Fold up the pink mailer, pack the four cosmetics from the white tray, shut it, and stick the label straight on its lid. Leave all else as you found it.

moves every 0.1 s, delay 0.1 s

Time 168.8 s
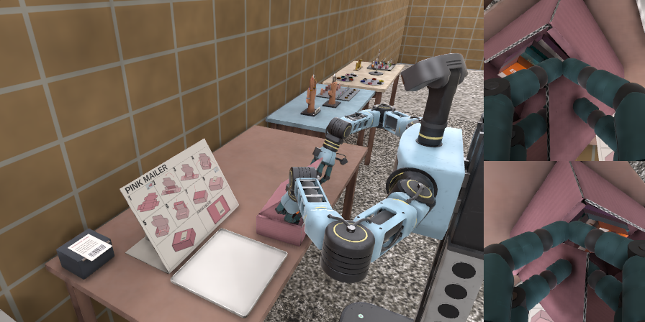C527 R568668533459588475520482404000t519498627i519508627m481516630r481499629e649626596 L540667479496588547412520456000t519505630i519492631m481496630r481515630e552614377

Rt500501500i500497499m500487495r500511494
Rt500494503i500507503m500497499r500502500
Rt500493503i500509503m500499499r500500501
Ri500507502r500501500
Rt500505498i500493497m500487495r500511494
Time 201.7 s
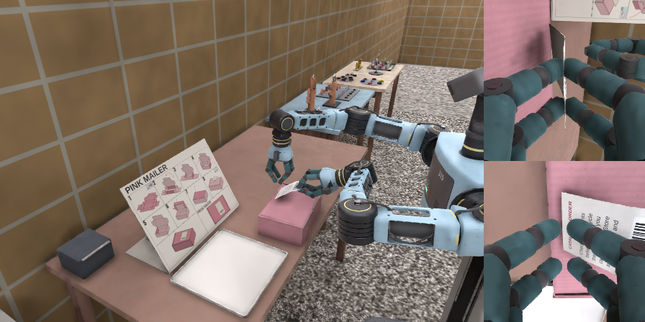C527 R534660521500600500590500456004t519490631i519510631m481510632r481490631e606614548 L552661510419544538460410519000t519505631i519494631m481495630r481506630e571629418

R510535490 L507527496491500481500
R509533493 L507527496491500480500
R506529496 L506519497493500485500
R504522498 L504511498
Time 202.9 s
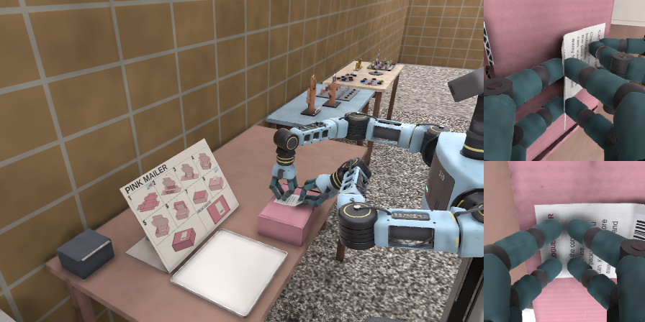C527 R537673518499600500590500456003t519491631i519510631m481510631r481490631e607619551 L555671509432566532440425528000t519506631i519494631m481494631r481507631e572632418

R501504499i500501499 L500498499t500505500i500495500m500495500r500505500
Lt500516500i500482500m500482499r500518500
Rt500498501 L501498499t500516500i500480499m500484499r500515500
L502498499t500511500i500480499m500488500r500510500
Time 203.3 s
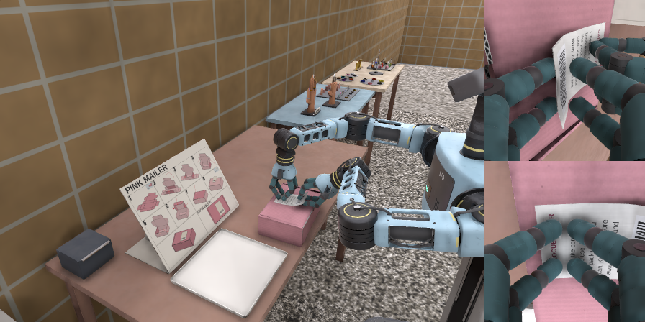C527 R537673518499600500590500456003t519491630i519510630m481510631r481491630e607619551 L555670509433567532440425528021t519519631i519481631m481481631r481519631e571632418

Ri500500501r500498501 L505498497i500486499
L508497496i500490499r500501500
Rt500496502 L512496494
Rt500496502i500499500r500496501 L516496492
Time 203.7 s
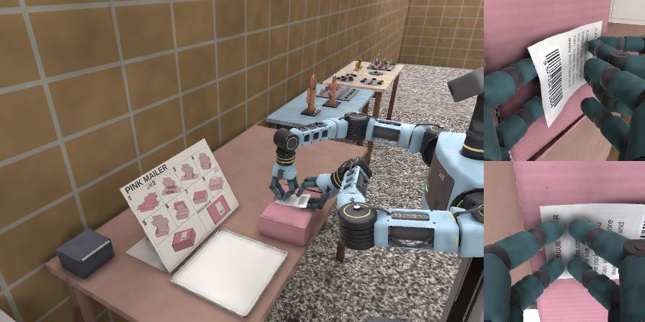C527 R537673518500600500590500456003t519492630i519511631m481510631r481492630e607619551 L556670508433566532440425528035t519523631i519472630m481477631r481523631e571632418

Rt500495502i500498500 L522496489i500496500
Rr500496501 L528496486i500505501
Rr500496502 L533494484i500508501
L534493483i500508501
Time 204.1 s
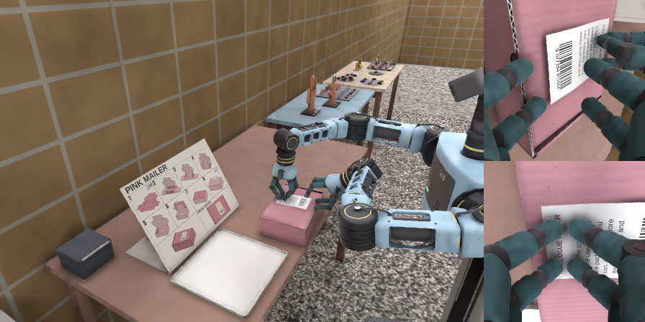C527 R537673518500600500590500456003t519491631i519511631m481510631r481491630e607619550 L563669505432566532440425528036t519523631i519470630m481477631r481523631e571632417

R500504500500500500500t500495502 L526494488
Rr500496502
Rt500494502i500499500
hold
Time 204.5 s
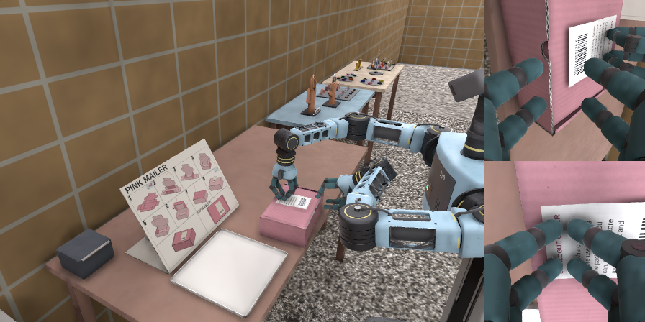C527 R537673518500600500590500456002t519491631i519510631m481510631r481491631e607619551 L571667501432566532440425528030t519523631i519476631m481477631r481523631e571632417

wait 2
Rr500495502
hold
Rt500494502
Rt499494502i500501500 L499500500
Rt499494503
hold
Rt500494503 L500500500
Rr500495502
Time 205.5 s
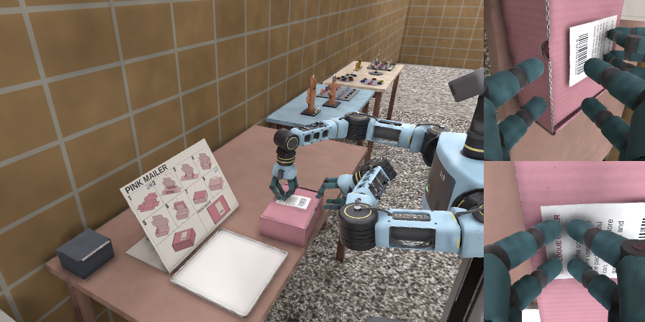C527 R537673518500600500590500456003t518490631i519510631m481510631r481490631e607619551 L571667501432567532440425528030t519523631i519476631m481477631r481523631e571632417

R500503500t500493502 L499500498
R502496497500499500500 L494499488
R507489494 L488497475
R519489488500499500500 L482494461
R531494484t500501500r500502500 L479492450
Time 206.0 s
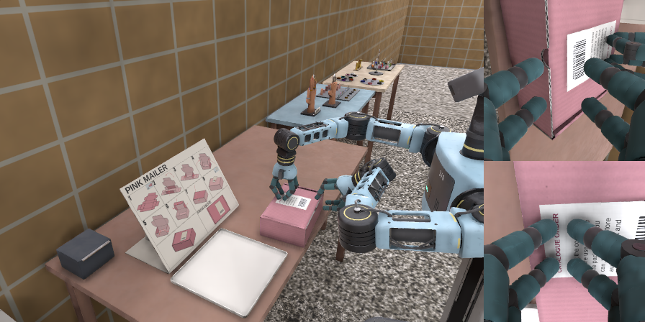C527 R538672517500600500590500457009t518484633i519510631m481510631r481486633e607618552 L568667497433567532440425528030t519523631i519476631m481477631r481523631e569631410

R530503485t500505498r500504498 L477490444
R520511491t500506498 L475491442
R509512496 L474491442
R504507498 L473492442
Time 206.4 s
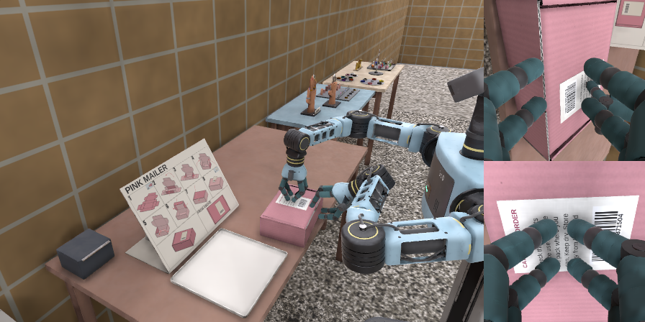C527 R546673513499600501590501457005t518489631i519510631m481510631r481489631e610620556 L561664479433566532440425528030t519523631i519476631m481477631r481523631e569629388

R504495498e501495500 L474491442
R509488496 L475491444499499500500
R521488491 L478492450
R531495486 L482493459
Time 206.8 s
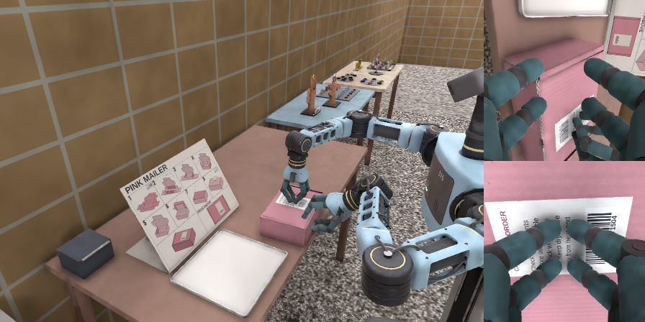C527 R548672512500600500590501457004t518490631i519510631m481510631r481490631e611618557 L551661461433567532440426528030t519523631i519476631m481477631r481523631e575626366

R529505487 L489495473
R519512492
R509512497
R503509500 L499500499
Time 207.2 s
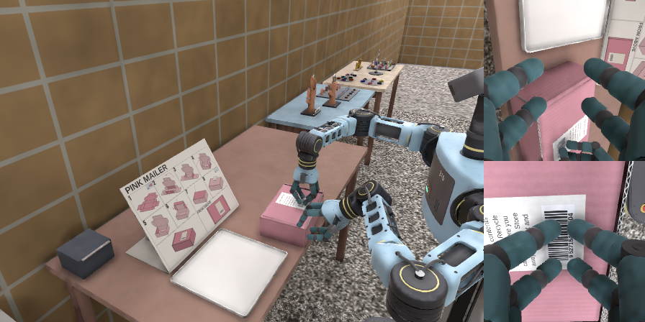C527 R556673508499600501590501457004t518490631i519510631m481510631r481490631e613619559 L548659452433567532440426528030t519523631i519476631m481477631r481523631e579625359

R502504500
hold
Rr500500501
hold
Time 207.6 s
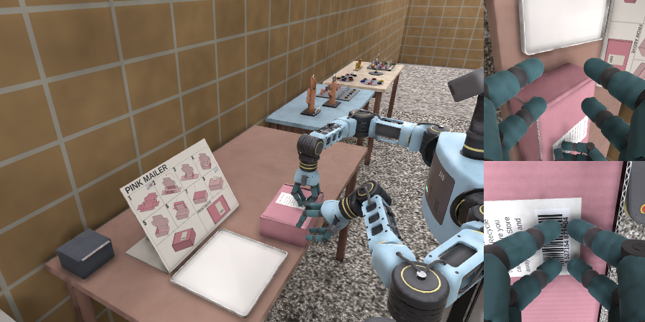C527 R556674508499600501590501457004t518490631i519510631m481510631r481490631e613620559 L547660452432567531440426528030t519523631i519476631m481477631r481523631e579625359

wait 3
L501500501
hold
hold
Rr500499501 L501499500
Rt501500501
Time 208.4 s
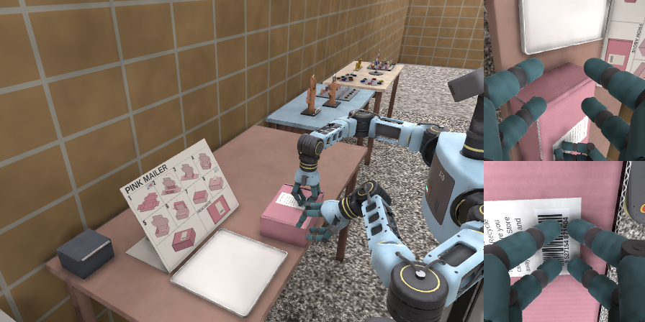C527 R556674508499600501590501457004t519490631i519510631m481510631r481490631e613620559 L547660452432567531440426528030t519523631i519476631m481477631r481523631e579625359

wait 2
R502490501t500486500i500512500m500512500r500486500
R503477505t500481499i500516500m500516500r500479499
R510464517t500481499r500481499
R519459532t500493499r500492499e524483522
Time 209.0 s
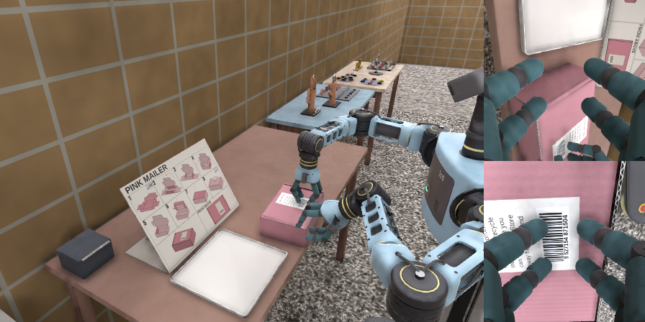C527 R556670509500600500590500457028t519476631i519520631m481520631r481477631e614619559 L547660452433567531439426529030t519523631i519476631m481477631r481523631e579625359

R528463546m500504500r500499500e535485530
R532469555t500503500r500502500
R534475559
R534478559
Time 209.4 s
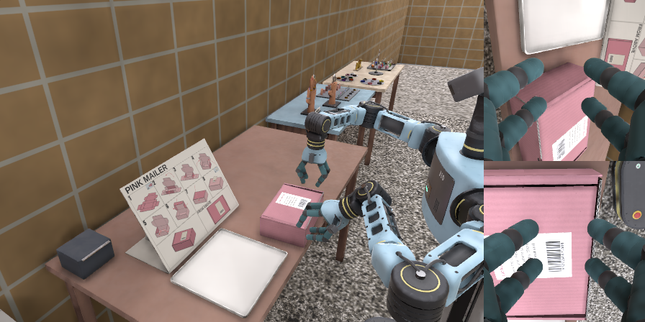C527 R566658526499600500590501457036t519474631i519526631m481526631r481473631e628614571 L547659452433567531440426529030t519523631i519476631m481477631r481523631e579625359

R530481552
R525485541
R516490526
R509495513
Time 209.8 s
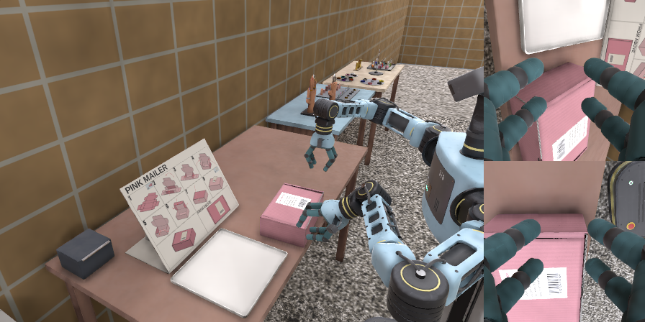C527 R575652540499600500590501457035t519474631i519526631m481526631r481473631e640614577 L548659453433567531440426529030t519523631i519476631m481477631r481523631e579625359

hold
hold
hold
hold
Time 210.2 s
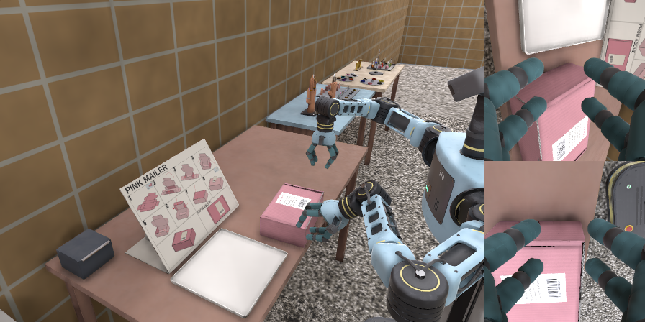C527 R575652542500600500590500457035t519474631i519526631m481526631r481473631e641614577 L547660453433567531439426529030t519523631i519476631m481477631r481523631e579625359

hold
hold
hold
hold
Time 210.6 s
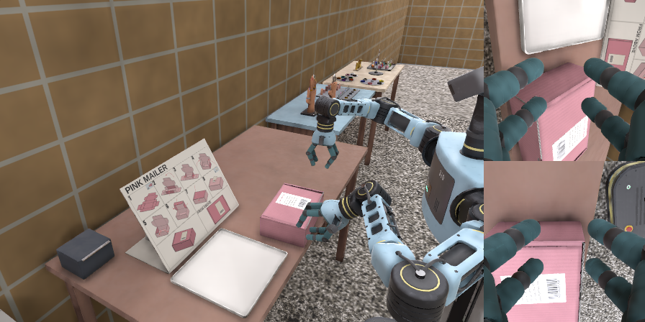C527 R575652542500600500590500457035t519474631i519526631m481526631r481473631e641614577 L547660453433567531439426529030t519523631i519476631m481477631r481523631e579625359

hold
hold
hold
hold
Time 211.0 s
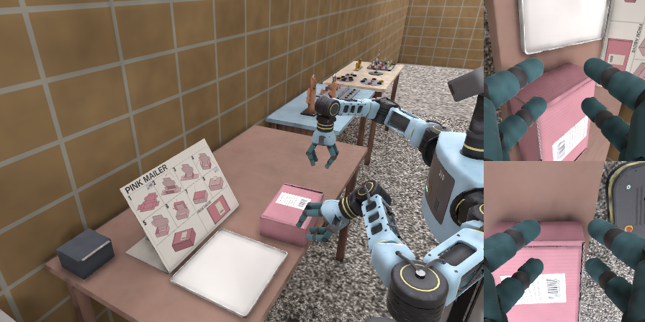C527 R575652542500600500590500457035t519474631i519526631m481526631r481473631e641614577 L547660453433567531439426529030t519523631i519476631m481477631r481523631e579625359

done
